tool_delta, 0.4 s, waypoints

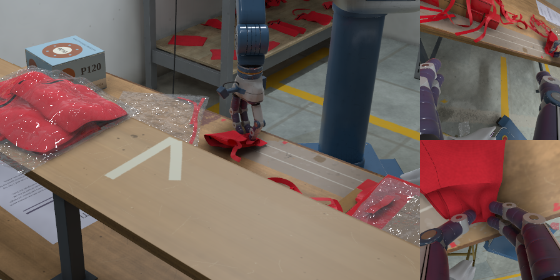R 102 819 1492, -1 100 0, -53 -1 85, 15, tips 0 -28 146, 12 6 146, -12 2 146. L 594 686 1424, -66 57 -49, -73 -33 60, 126, tips 0 75 145, 12 -74 147, -12 -74 147. Camera 1598, 1 49 87, 100 -2 0

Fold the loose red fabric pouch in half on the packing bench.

R500500505500499500485t500520493i500486494m500489493 L500499502
